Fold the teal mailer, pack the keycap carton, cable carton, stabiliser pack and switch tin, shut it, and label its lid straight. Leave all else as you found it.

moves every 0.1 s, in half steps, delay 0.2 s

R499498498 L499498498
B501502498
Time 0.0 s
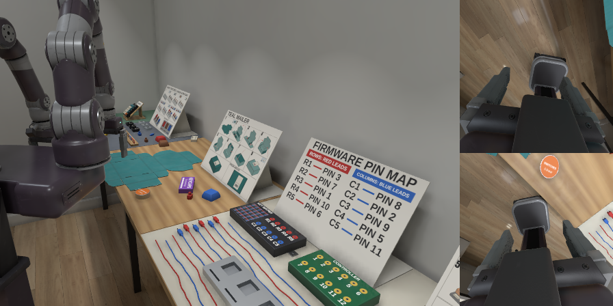C520 R396602514500600500599500483094e401485479 L324621550500600500599500483094e319503516

B503507493
B507514486
B511520479
B514527473
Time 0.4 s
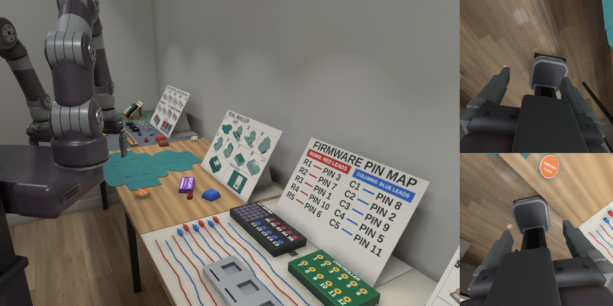C520 R396602514500600500598500481094e399485480 L324620552500600500598500481094e318503519

B517533466
B520539460
B523544455
B526548450
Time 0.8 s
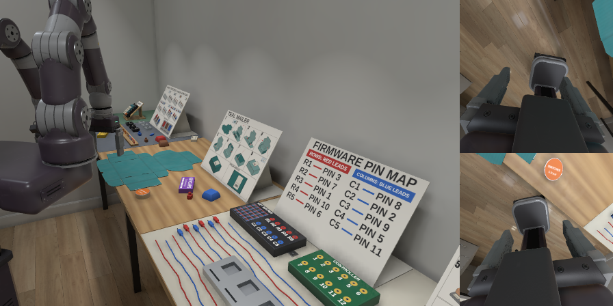C520 R391602520500600500596500471094e391485485 L323620565500600500596500471094e314503532

B529552446
B530555443
R500500500 B532558440
B533560437
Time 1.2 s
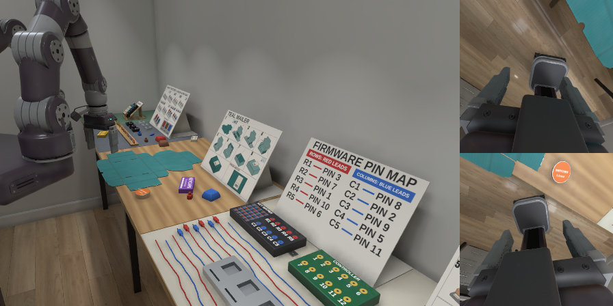C520 R384602530500600500590500456094e378485495 L325620585500600500590500456094e310503554

B534561436
B534562435
B535562435
B534561437
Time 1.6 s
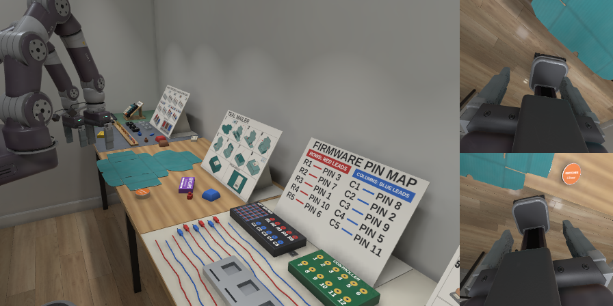C520 R378602543500600500580500439094e366485510 L331620609500600500580500440094e311503581

B533559439
B531557441
B529554444
B527550448
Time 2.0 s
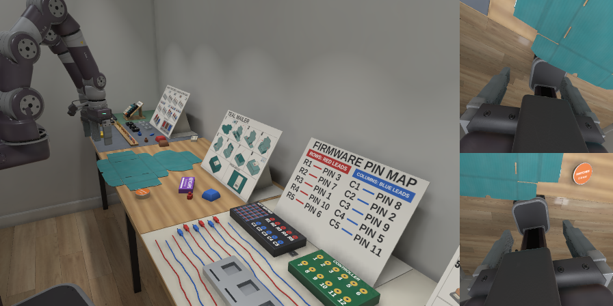C520 R375602557500600499567500425094e357485526 L341621630500600500567500426094e316503606

B525545453
B522541457
B519536463
B515530469
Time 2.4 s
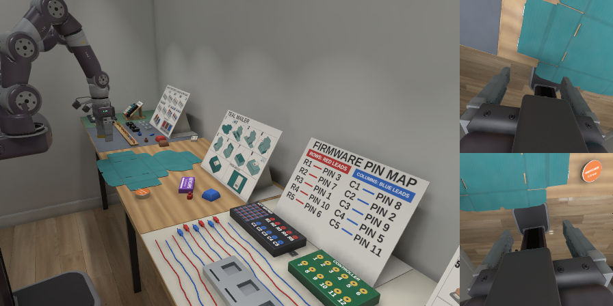C520 R375602567500600499555500416094e352485540 L352621645500600500555500417094e324503625

B512523476
B509517483
B505510489
L501498496
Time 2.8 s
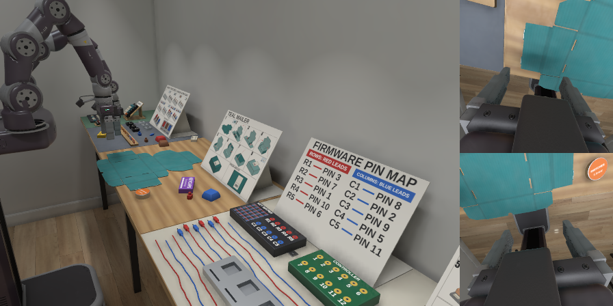C520 R375602573500600499548499412094e350485547 L358621652500600500549500413094e329503634

hold
hold
hold
hold
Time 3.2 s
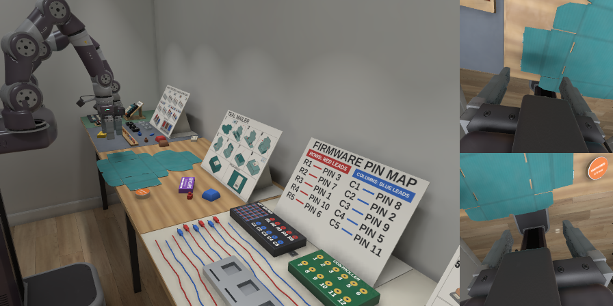C520 R375602572500600500548500412094e350485547 L359620652500600500548500412094e329503635

R520510504500500500490 L520508510500500500478
R543522503500500500473 L545516521500500500460
R567534506 L567528531500500500460
R583540509500500500482 L579542536500498500460
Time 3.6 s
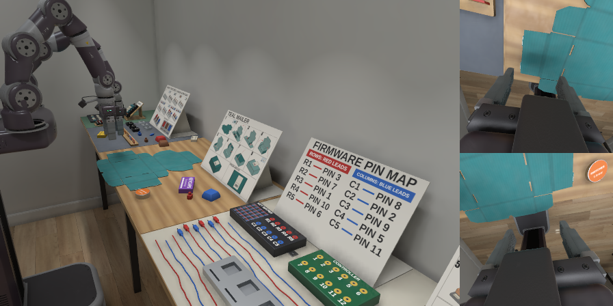C520 R380605573500600499548500412067e354487549 L364622654500600500548500412054e332507636

R589544509 L574560535502498499468
R589544509501500497484 L562572529502500499486
R587546510 L540566519
R585550509501498497484 L520550510
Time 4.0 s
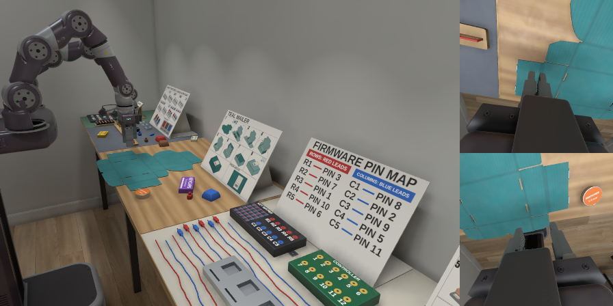C520 R399614576499600500548500412033e369498554 L380635662499600500548500413000e342524641

R580554508 L508526504
R576560509499500498491 L500508500
R569570507
R561574506501500496495
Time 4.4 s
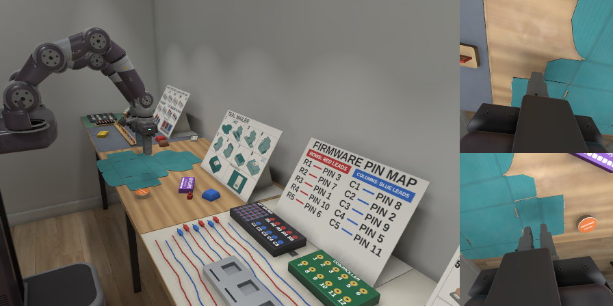C520 R417627578498600499548500412005e382513557 L383642663499600500548500412000e345531642

R545562504
R530546503
R513524502
hold
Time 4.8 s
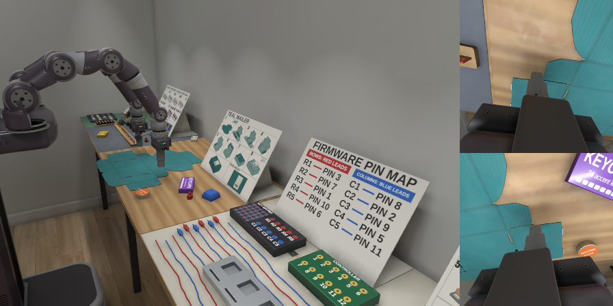C520 R427641579499600499548500412000e390528558 L383642663500600500548500412000e345531642

hold
hold
R499498498
hold
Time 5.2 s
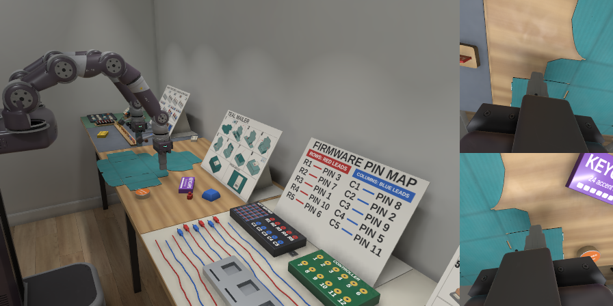C520 R428642579500600500548500412000e390529558 L383642663500600500548500412000e345531642

R499496498 L499496498
hold
hold
hold
R501520497 L499522496
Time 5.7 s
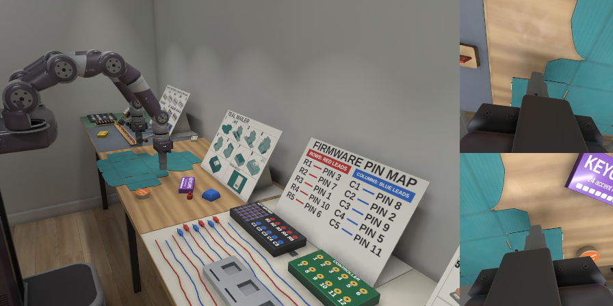C520 R428641579500600500548500412000e390529558 L383642663500600500548500412000e345531642

R504540499 L498544494
R504538499 L499534496
R502526499 L499512498
R499512498 L497508497
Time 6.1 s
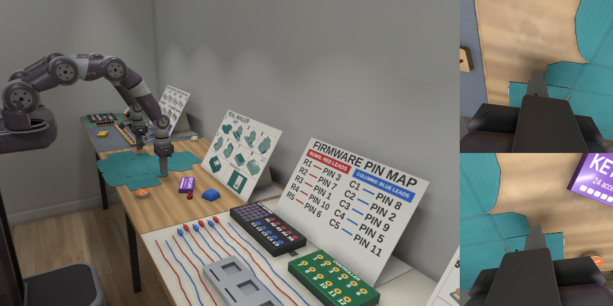C520 R429648579500600500548500412000e392535559 L383648663499600500548500412000e346536642

L495514497
L497516499
R498500501 L500514500
R498508501 L500508500
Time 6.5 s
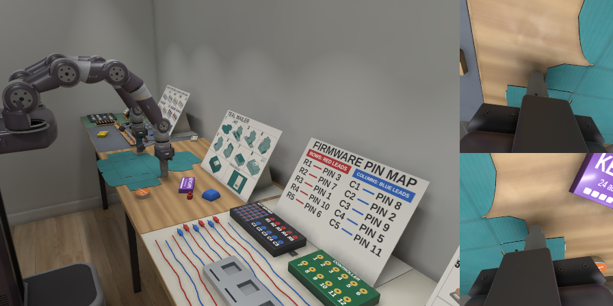C520 R429650579500600500548500412000e392536559 L383651662499600500548500412000e346539642

R500518500
R500520500
R500514500
R500508500
